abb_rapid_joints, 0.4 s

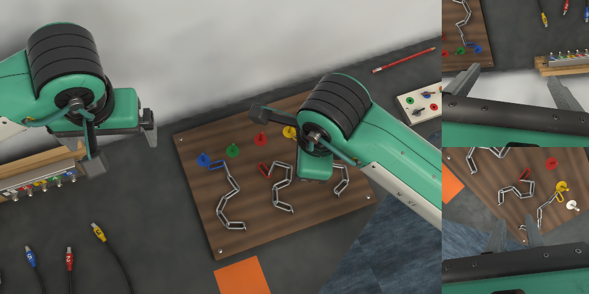R joints 94 57 -82 107 -84 100 -29, 553 -309 155, -1 1 -100, 98 -18 -1, 30. L joints 97 14 -73 86 -84 109 -106, 578 -6 246, 0 0 -100, 0 100 0, 110. Torso joints 537. Camera 327 -156 848, 36 -2 -93, -6 -100 0
T_ROB_R: MoveAbsJ [94.1,57.4,-82.1,106.9,-84.2,99.9,-29.5], vmax, fine, tool0;
T_ROB_R: g_MoveTo 29.9;
T_ROB_L: MoveAbsJ [97.2,13.6,-73.1,85.9,-84.2,109.0,-105.7], vmax, fine, tool0;
T_ROB_L: g_MoveTo 110.0;
Set_torso [537.3];

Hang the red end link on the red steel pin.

T_ROB_R: MoveAbsJ [92.7,54.1,-84.1,104.5,-86.5,97.1,-11.5], vmax, fine, tool0;
T_ROB_L: MoveAbsJ [97.4,13.5,-72.9,85.6,-84.0,109.2,-105.8], vmax, fine, tool0;
Set_torso [534.2];
